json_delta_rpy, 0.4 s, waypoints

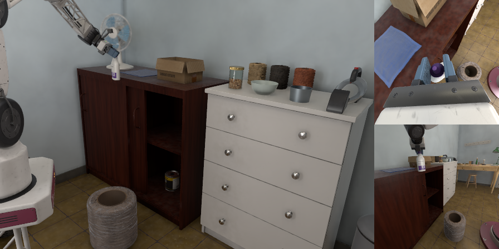R 536 789 1051, 77 -30 -57, -36 -93 0, 29. Camera 267 -981 1212, 37 87 -32, 92 -38 3

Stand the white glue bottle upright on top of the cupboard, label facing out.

{"arm": {"position": {"x": -0.3, "y": 12.6, "z": 17.2}, "rotation": {"roll": 0.0, "pitch": -0.1, "yaw": 0.0}, "grip": 0.00}}
